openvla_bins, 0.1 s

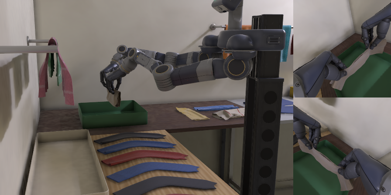R -217 -67 1865, 8 99 -9, -85 2 -52, 0, tips 14 36 125, 21 49 125, 3 49 126, -12 47 121, -27 49 110. L -174 -38 1729, -6 89 45, 100 7 -1, 0, tips 15 -36 126, 24 -50 126, 3 -51 127, -12 -45 121, -27 -49 109. Base. Camera 468, 0 -98 -19

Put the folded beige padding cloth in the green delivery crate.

124 133 128 127 127 130 0 128 128 128 128 128 128 128 128 128 128 128 128 128 128 128 124 134 128 126 128 130 0 128 128 128 128 128 128 128 128 128 128 128 128 128 128 128 128 128 128
